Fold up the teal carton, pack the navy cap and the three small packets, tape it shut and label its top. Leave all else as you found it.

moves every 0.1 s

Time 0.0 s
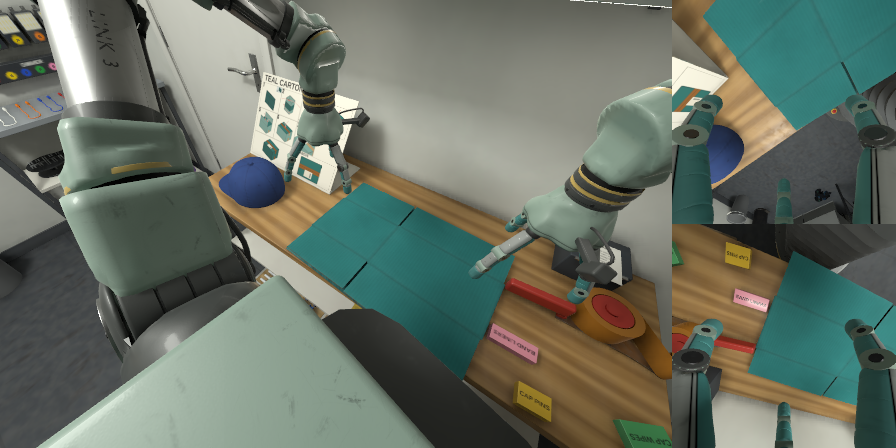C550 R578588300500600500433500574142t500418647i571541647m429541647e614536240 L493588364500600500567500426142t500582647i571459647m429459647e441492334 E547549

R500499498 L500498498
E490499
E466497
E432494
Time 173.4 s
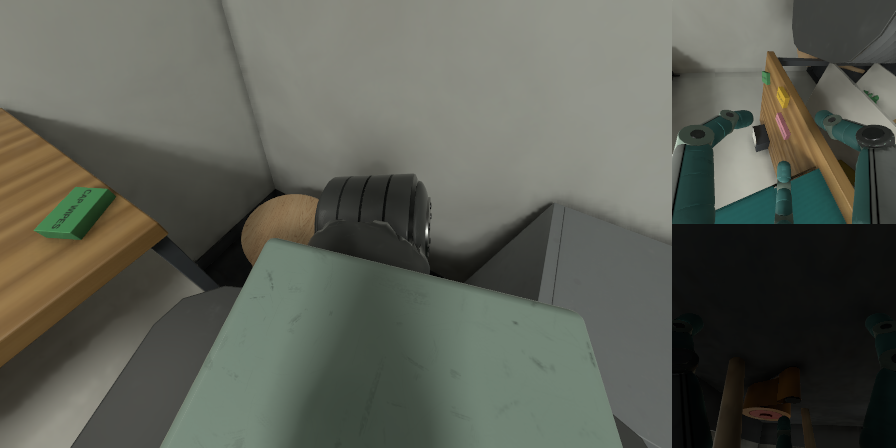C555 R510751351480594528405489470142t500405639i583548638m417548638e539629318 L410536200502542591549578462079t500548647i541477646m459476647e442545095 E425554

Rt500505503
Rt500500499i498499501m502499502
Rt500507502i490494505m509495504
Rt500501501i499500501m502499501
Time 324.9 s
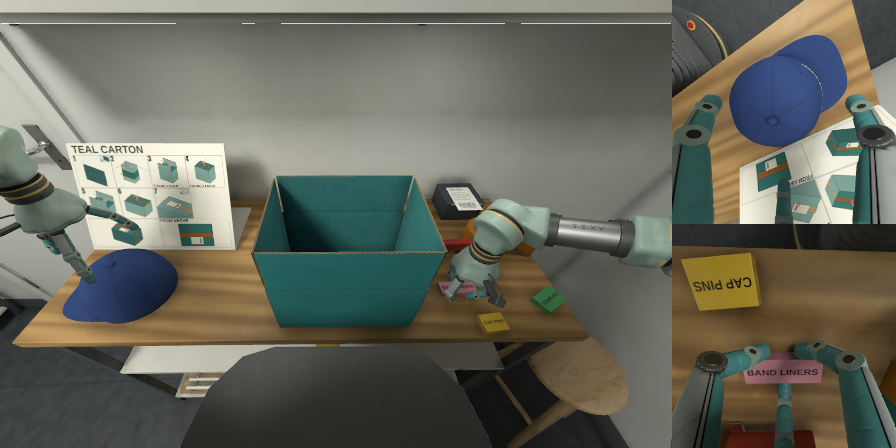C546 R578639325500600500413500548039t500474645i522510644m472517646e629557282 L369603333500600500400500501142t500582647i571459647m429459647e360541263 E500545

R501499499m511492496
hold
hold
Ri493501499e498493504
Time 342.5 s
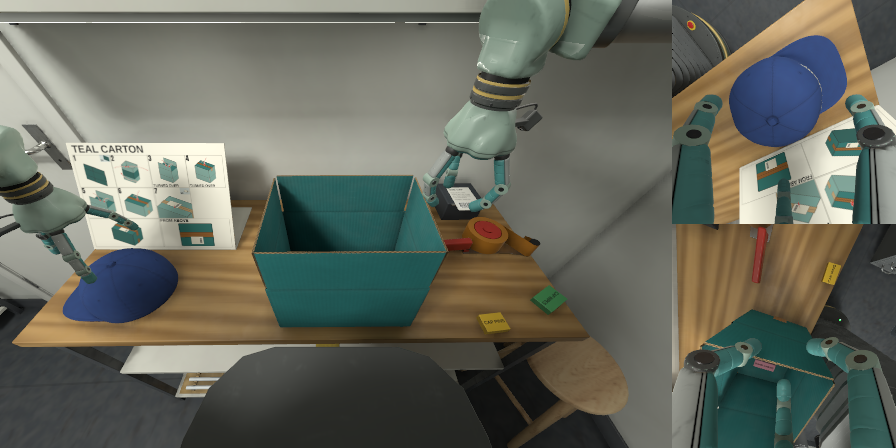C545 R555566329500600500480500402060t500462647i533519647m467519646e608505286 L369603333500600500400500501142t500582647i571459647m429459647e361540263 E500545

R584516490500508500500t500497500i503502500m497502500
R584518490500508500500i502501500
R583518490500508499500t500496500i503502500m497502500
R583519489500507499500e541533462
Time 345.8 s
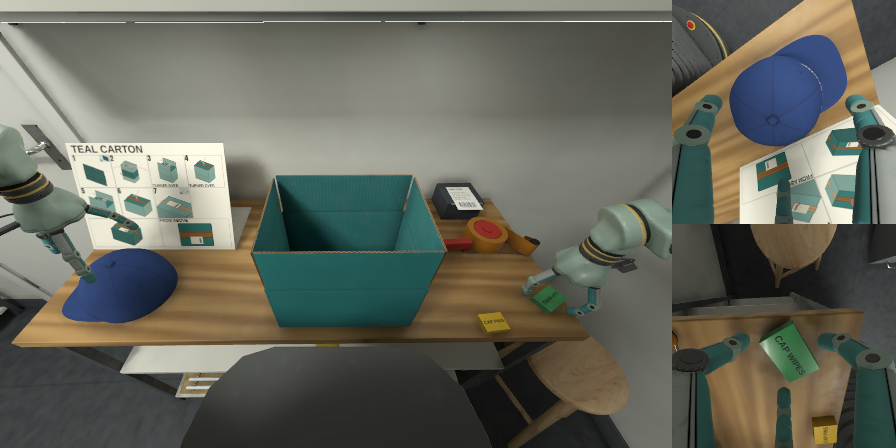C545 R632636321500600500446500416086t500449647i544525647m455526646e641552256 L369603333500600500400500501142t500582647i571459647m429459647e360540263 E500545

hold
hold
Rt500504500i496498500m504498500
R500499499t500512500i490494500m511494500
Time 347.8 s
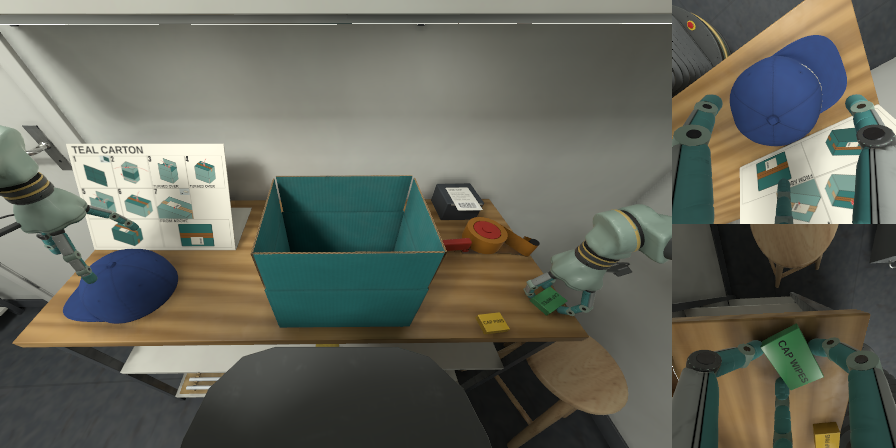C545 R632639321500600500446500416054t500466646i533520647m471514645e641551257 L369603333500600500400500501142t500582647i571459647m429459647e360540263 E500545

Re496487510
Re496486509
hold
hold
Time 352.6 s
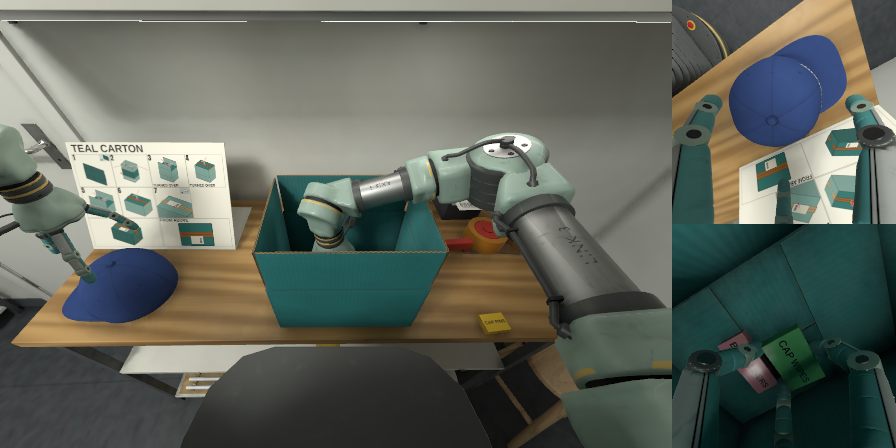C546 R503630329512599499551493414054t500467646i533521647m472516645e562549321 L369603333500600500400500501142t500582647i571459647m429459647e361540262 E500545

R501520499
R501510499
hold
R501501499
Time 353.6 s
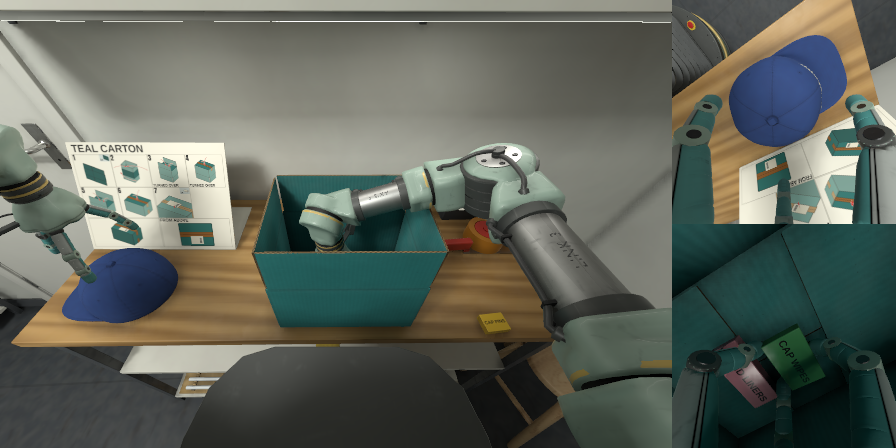C546 R503636329512599499551493414055t500467645i534521647m471516645e561553321 L369603333500600500400500501142t500582647i571459647m429459647e361540262 E500545

R501459499t500498500i502501500m498501500
R501439500501499500500t500496500i502501500m497502500
R500426501t500495500i503502500m496503500
R500418502t500494501i503501500m495504501
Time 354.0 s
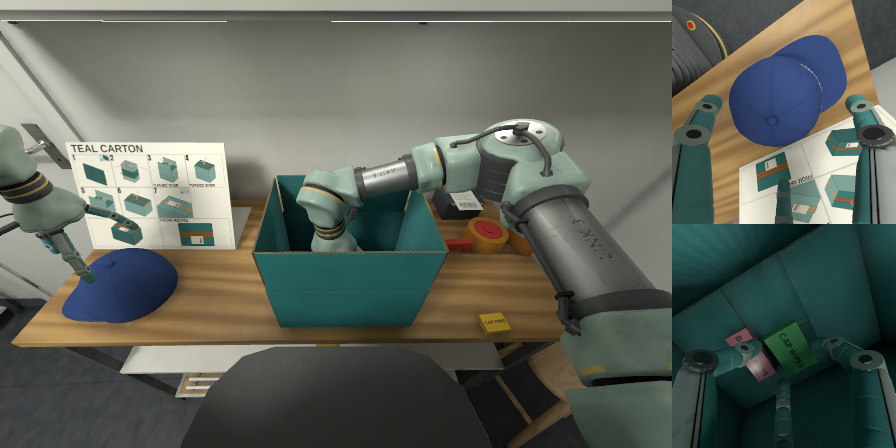C546 R503621330512599500551494414062t500463646i537523647m468517646e563542320 L369603333500600500400500501142t500582647i571459647m429459647e361540262 E500545

R500415502t500495501i501500500m495504501
R501414502i499498500
R505415502
R516421502t500499500
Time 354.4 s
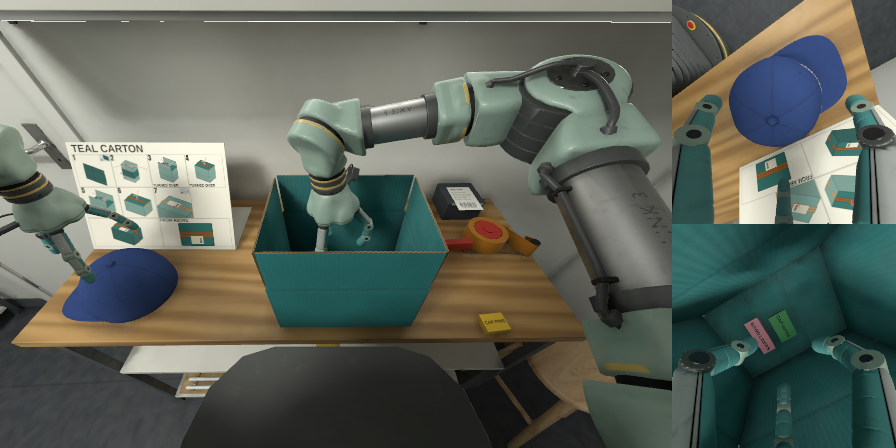C546 R503598331512599501552494415069t500458647i538522647m464521647e564524316 L369603333500600500400500501142t500582647i571459647m429459647e361540262 E500545

R530429501499501500500
R547439500500504500500
R561447499500507500500t500499500i501500500m499501500
R569452498501514501500
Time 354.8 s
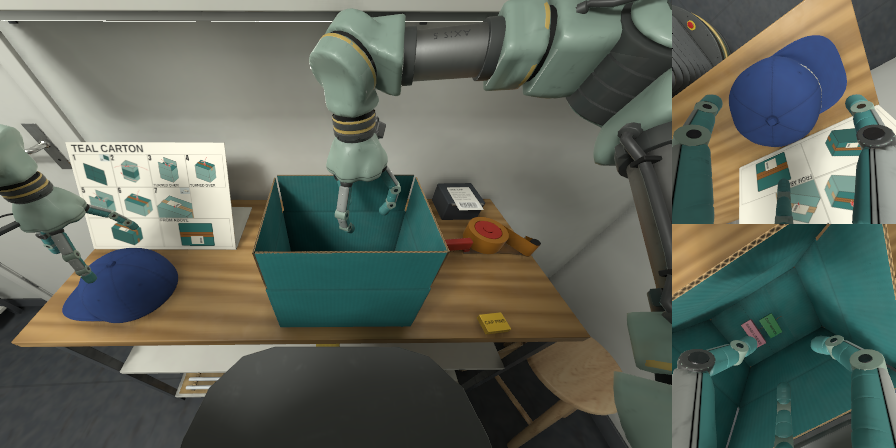C546 R515574331512599500549494413069t500457647i537521647m463521647e575511308 L369603333500600500400500501142t500582647i571459647m429459647e361540262 E500545

R573456497502520502500t500499500m499501500
R573464494503525502500t500499500
R573473489503527502500t500499500i501501500m499501500
R573488482502528502500t500499500
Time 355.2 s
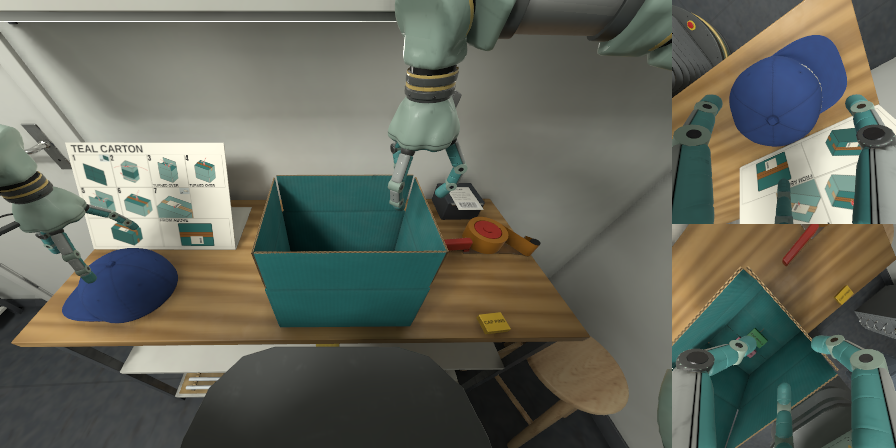C546 R537562330510600500527497404071t500456646i538522647m462522646e594506297 L369603333500600500400500501142t500582647i571459647m429459647e361540262 E500545

R573502476502529502500t500498500i501501500m498501500
R574514471502529502500t500499500
R574522467502529501500t500499500i501501500
R573526465502528502500t500499500
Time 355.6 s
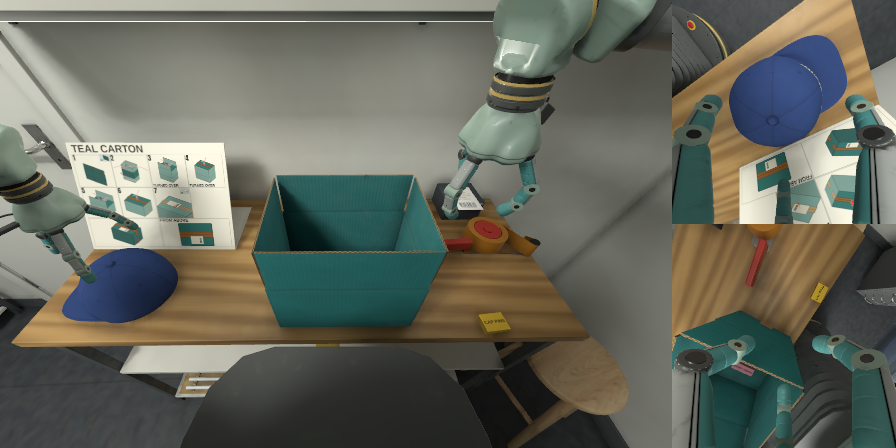C546 R560564322507600500496500400074t500455646i539522647m461523646e614512284 L369603333500600500400500501142t500582647i571459647m429459647e361540262 E500545

R572528464502528502500i502501500m499500500
R568531465501529502500t500499500
R564536467501529502500t500499500m499501500
R554543472501529502500t500499500m499501500
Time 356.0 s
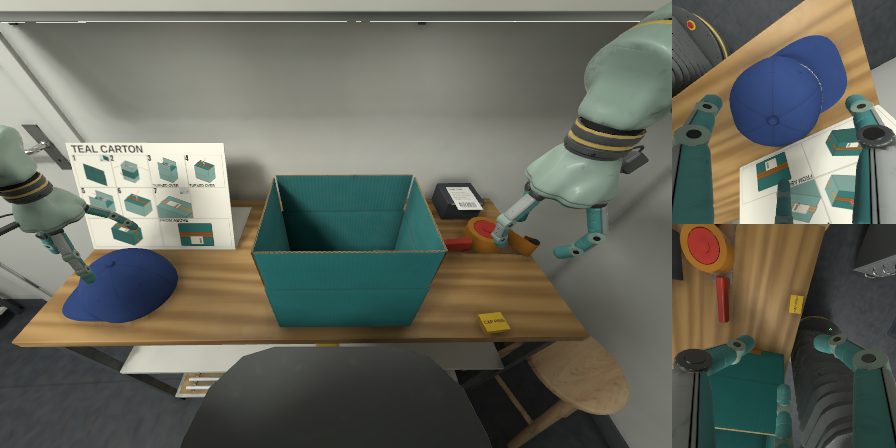C545 R581574311505600500466502406076t500454646i540523647m460523646e632524267 L369603333500600500400500501142t500582647i571459647m429459647e360540263 E500545

R543551478501528502500t500498500m499501500
R529562485501528501500t500499500
R518570490501528501500t500499500i501501500m499501500
R509575494501528502500
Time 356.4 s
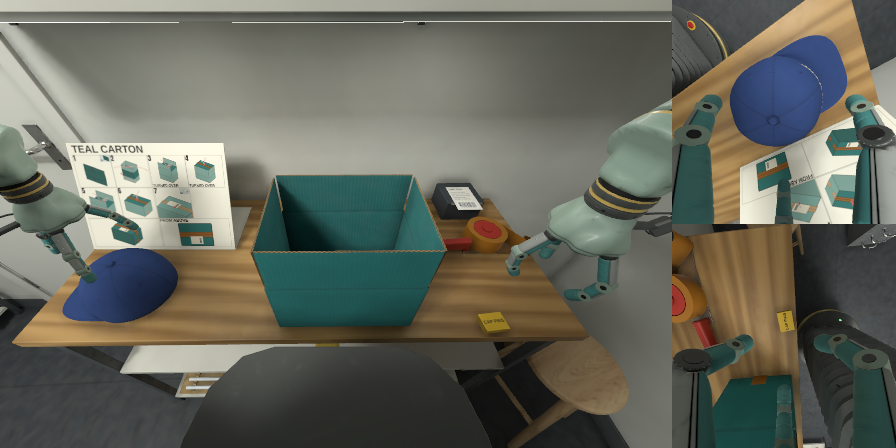C545 R591589306503600500442502419078t500453646i540523647m460524646e640539256 L369603333500600500400500501142t500582647i571459647m429459647e360540263 E500545

R504574496501527502500m499500500e505527496
R502562497501522502500i501500500
R501545498501516501500
R500526498500509501500
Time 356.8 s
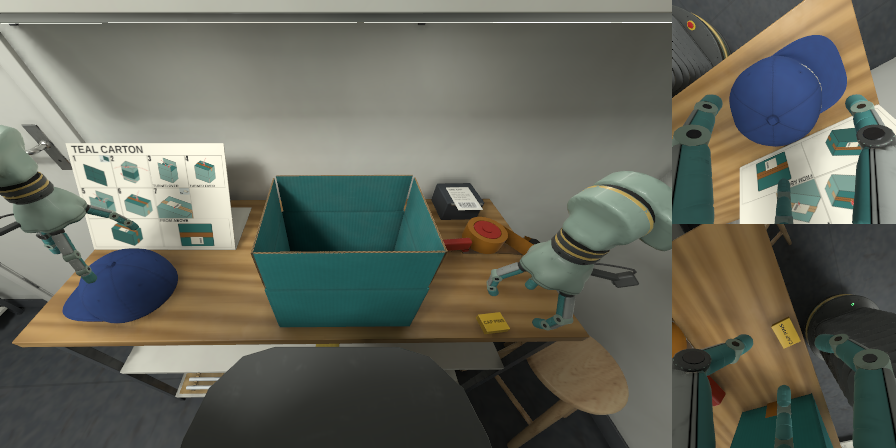C545 R593613305501600500421501439079t500452646i541524647m459524646e641546255 L369603333500600500400500501142t500582647i571459647m429459647e360540263 E500545

R500512499
R500504499
hold
hold
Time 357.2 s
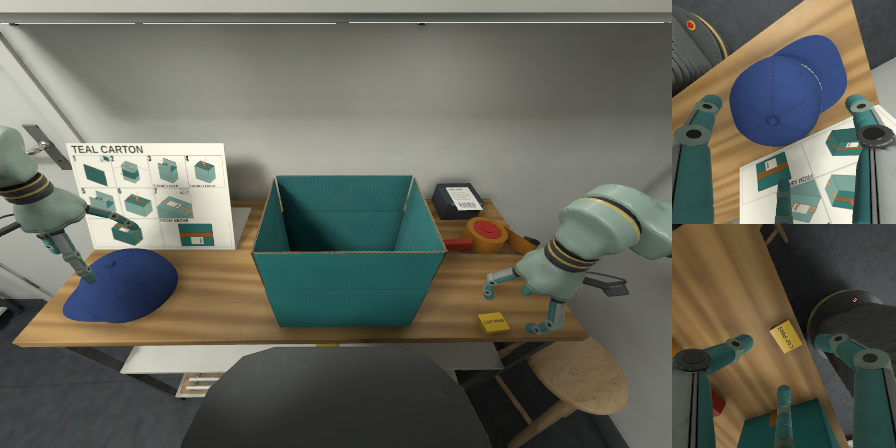C545 R593617305500600500419500442079t500452646i541524647m459524646e641548255 L369603333500600500400500501142t500582647i571459647m429459647e360540263 E500545

hold
R500505499
R499513500
R498528501501499500500
R497540502501498500500
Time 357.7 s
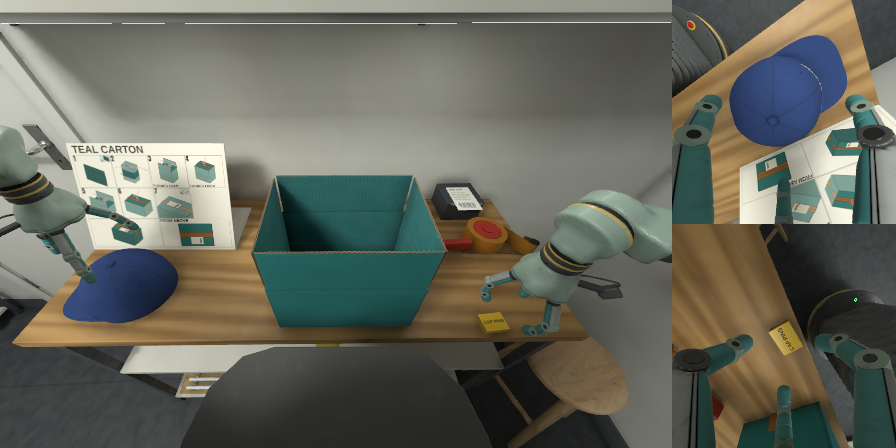C545 R593620306500600500419500442079t500452646i541524647m459524646e641549256 L369603333500600500400500501142t500582647i571459647m429459647e360540263 E500545

R497546501
R497545501500498501500
R498536500
R499526499
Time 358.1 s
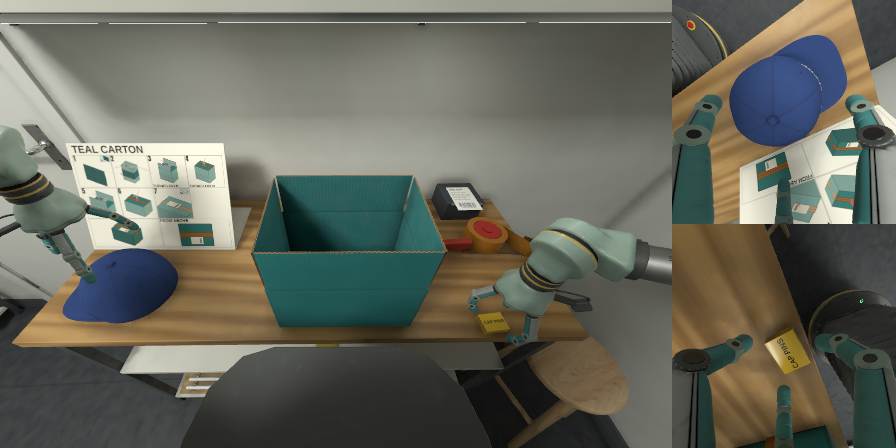C545 R592634306500600500420500440079t500452646i541524647m459524646e640553260 L369603333500600500400500501142t500582647i571459647m429459647e360540263 E500545

R500515499
R500507499501500500500
hold
Rt500504500i496498500m504498500
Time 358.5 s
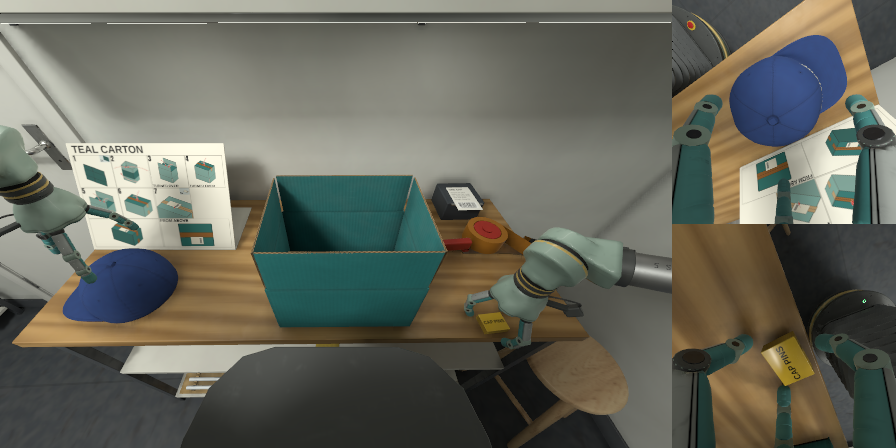C545 R592638306500600500420500440079t500452646i541524647m459524646e640554261 L369603333500600500400500501142t500582647i571459647m429459647e360540263 E500545

Rt500512500i490494500m510494500
Rt500512500i490494500m510494500
Rt500512500i489494500m510494500
Rt500512500i489494500m510494500
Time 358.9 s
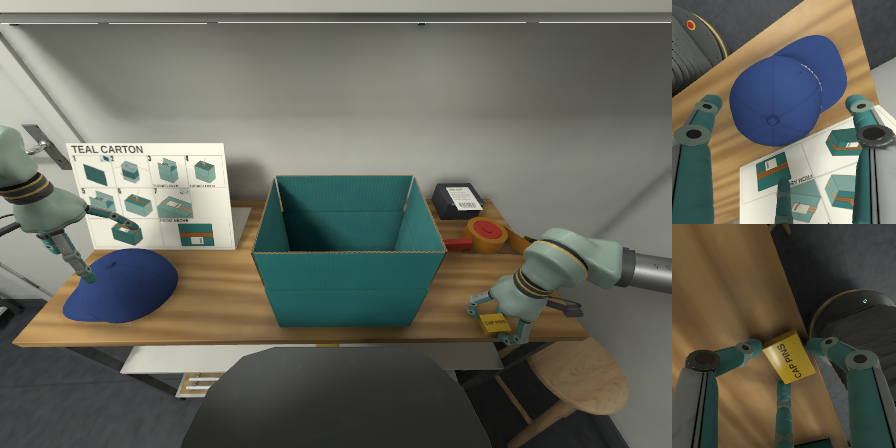C545 R592638306500600501420500440055t500465647i531518647m469518647e640554261 L369603333500600500400500501142t500582647i571459647m429459647e360540263 E500545

Rt500507500i493496500m507496500
Rt500500499i495497498m504499498
Rt500502498i490495496m508498497
Rt500505497i487493495m511497496
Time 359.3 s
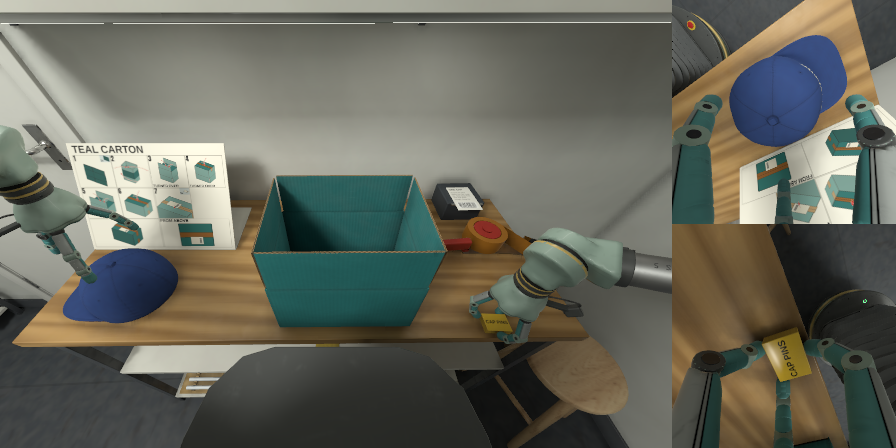C545 R592638306500600500420500440047t500468646i528516646m473515646e640554261 L369603333500600500400500501142t500582647i571459647m429459647e360540263 E500545

Rt500507498i492495497m507496498
Rt500509498i491493497m508495498
Rm507495498
hold
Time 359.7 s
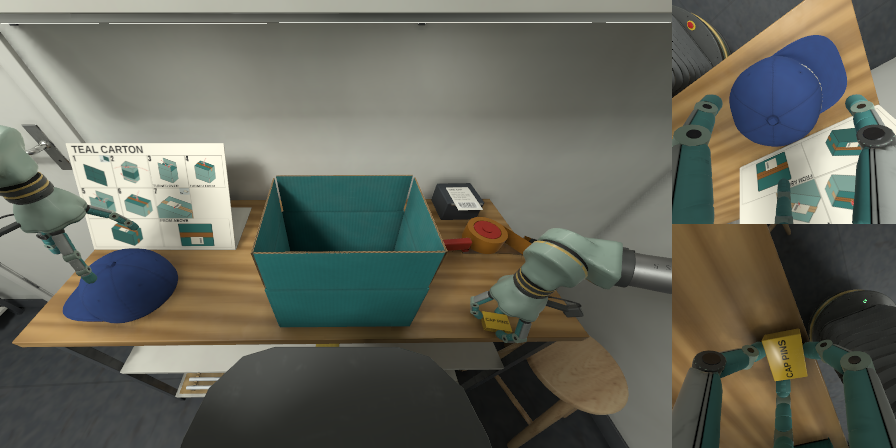C545 R592638306500600501420500440042t500471646i526516646m476513645e640554261 L369603333500600500400500501142t500582647i571459647m429459647e360540263 E500545

Ri491492497m506497498
hold
hold
Re498492505 Le501500503
Re496486508
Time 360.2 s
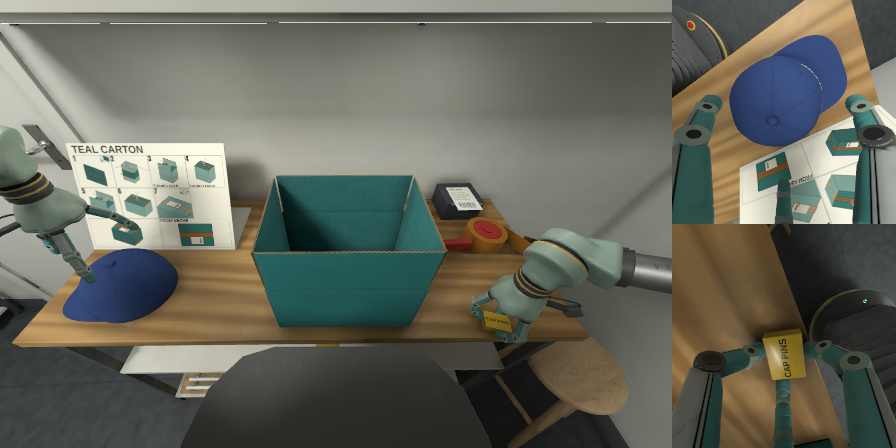C545 R592639306500600501420500440041t500471646i526516646m476512645e640554261 L369603333500600500400500501142t500582647i571459647m429459647e360540263 E500545

Ri492491496m506498498e496482509
Re495481510
Re494480511
Re493479512
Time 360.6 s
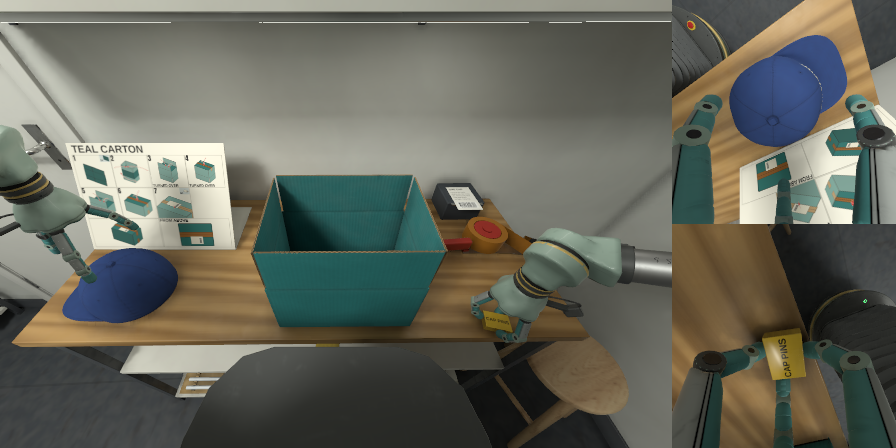C545 R592638306500600501420500440041t500471646i526515646m477512645e639548263 L369603333500600500400500501142t500582647i571459647m429459647e360540263 E500545

Re492477513
hold
Ri492491497m505498499
hold
